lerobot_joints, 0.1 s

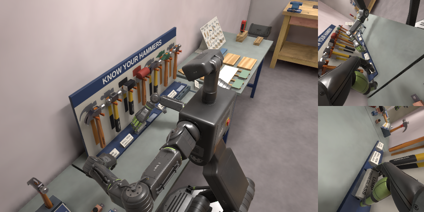R joints 24 16 -20 90 52 -74 -78, 515 -105 49, 39 1 -92, -1 100 0, 96, tips 15 -8 124, 20 104 125, 4 102 125, -13 96 122, -28 96 106. L joints 48 98 -62 113 128 -52 -99, 358 372 200, 34 0 -94, 0 100 0, 29, tips 15 -25 124, 24 -69 125, 6 -69 125, -9 -40 66, -21 -39 59. Torso joints 445. Base. Camera -265 850 1186, 43 -66 -62, -85 -53 -2
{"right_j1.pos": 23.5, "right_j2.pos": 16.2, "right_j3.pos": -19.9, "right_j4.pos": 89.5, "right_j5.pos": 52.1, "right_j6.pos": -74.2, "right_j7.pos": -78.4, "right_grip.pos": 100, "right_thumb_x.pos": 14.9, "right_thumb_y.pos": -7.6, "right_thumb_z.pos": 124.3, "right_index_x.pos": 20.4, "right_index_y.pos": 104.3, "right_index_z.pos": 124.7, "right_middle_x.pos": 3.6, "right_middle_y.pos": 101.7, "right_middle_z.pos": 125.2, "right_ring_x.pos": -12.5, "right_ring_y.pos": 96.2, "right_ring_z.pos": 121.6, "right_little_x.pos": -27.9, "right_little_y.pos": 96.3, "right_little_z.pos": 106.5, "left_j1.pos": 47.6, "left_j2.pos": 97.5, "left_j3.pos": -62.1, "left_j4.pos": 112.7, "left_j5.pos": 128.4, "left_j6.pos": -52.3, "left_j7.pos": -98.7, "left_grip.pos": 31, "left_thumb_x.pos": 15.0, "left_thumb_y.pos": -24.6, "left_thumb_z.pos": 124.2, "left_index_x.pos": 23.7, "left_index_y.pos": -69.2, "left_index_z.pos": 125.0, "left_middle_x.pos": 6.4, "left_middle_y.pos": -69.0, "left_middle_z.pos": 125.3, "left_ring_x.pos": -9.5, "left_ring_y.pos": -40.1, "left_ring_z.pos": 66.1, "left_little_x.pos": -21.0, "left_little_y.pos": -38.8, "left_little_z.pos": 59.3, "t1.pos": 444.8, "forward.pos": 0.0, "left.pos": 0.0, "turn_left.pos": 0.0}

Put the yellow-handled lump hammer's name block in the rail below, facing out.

{"right_j1.pos": 21.8, "right_j2.pos": 16.4, "right_j3.pos": -19.6, "right_j4.pos": 90.6, "right_j5.pos": 52.1, "right_j6.pos": -72.0, "right_j7.pos": -79.8, "right_grip.pos": 84, "right_thumb_x.pos": 15.7, "right_thumb_y.pos": 19.6, "right_thumb_z.pos": 127.3, "right_index_x.pos": 19.1, "right_index_y.pos": 85.4, "right_index_z.pos": 128.6, "right_middle_x.pos": 3.9, "right_middle_y.pos": 88.0, "right_middle_z.pos": 125.4, "right_ring_x.pos": -12.5, "right_ring_y.pos": 96.0, "right_ring_z.pos": 121.6, "right_little_x.pos": -28.1, "right_little_y.pos": 97.1, "right_little_z.pos": 106.4, "left_j1.pos": 47.6, "left_j2.pos": 97.6, "left_j3.pos": -62.2, "left_j4.pos": 112.7, "left_j5.pos": 128.4, "left_j6.pos": -52.3, "left_j7.pos": -98.7, "left_grip.pos": 31, "left_thumb_x.pos": 15.1, "left_thumb_y.pos": -24.0, "left_thumb_z.pos": 124.2, "left_index_x.pos": 23.6, "left_index_y.pos": -69.2, "left_index_z.pos": 124.9, "left_middle_x.pos": 6.4, "left_middle_y.pos": -69.5, "left_middle_z.pos": 125.3, "left_ring_x.pos": -9.5, "left_ring_y.pos": -40.0, "left_ring_z.pos": 66.0, "left_little_x.pos": -21.2, "left_little_y.pos": -38.9, "left_little_z.pos": 59.4, "t1.pos": 444.8, "forward.pos": 0.0, "left.pos": 0.0, "turn_left.pos": 0.0}
